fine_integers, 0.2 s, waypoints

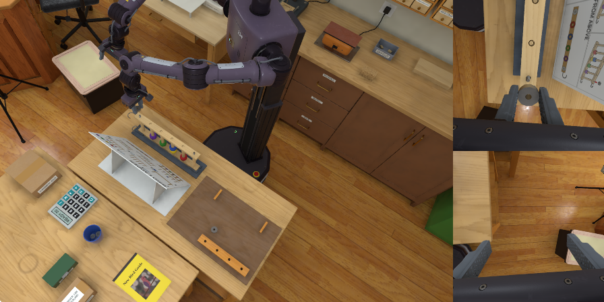R 634 -284 1111, 34 -3 -94, 57 -79 23, 110. L 585 -26 1077, 0 0 -100, 85 53 0, 29. Base. Camera 641 887 2326, -25 -40 -88, -92 38 9
63377,-28411,111131,28009,9604,4744,11000,58473,-2634,107691,15147,27507,62,2891,0,0,0

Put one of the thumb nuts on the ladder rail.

63357,-28393,111128,28000,9605,4728,11000,58656,-2796,107108,15157,27515,66,46,-7,1,-1
